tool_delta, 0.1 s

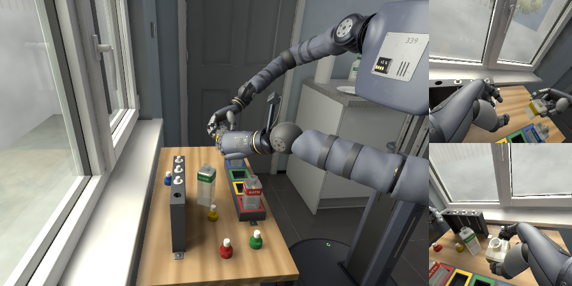R 43 383 853, 1 72 -70, -100 -4 -6, 44, tips 14 15 124, 24 75 125, 6 75 125, -10 42 56, -22 41 51. L 61 326 665, -2 57 82, 100 0 2, 16, tips 15 -25 125, 15 -69 125, 6 -43 74, -10 -40 66, -22 -39 60. Camera 556, 2 44 90, 100 -3 0

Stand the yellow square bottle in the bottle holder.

R529479527501499498485t501515498i500493499m499493498r500500500l501500500 L500500500t500500500i500500500m499499500r500500500l501500499
